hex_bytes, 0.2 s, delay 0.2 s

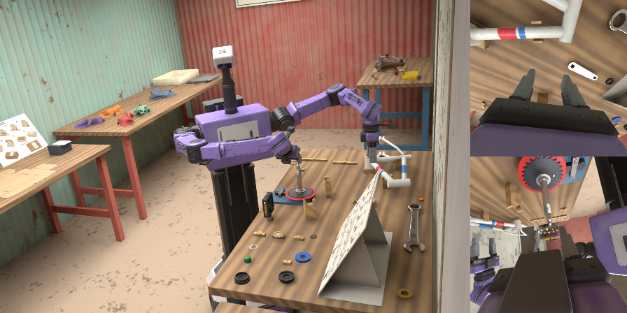R 159 717 1768, 31 65 69, -92 1 40, 43. L 498 762 1797, -1 100 0, -14 0 -99, 53. Base. Camera 933, -5 35 93, 99 13 0

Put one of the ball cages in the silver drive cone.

800800800800800800A548047FE8028008008006FF800800800
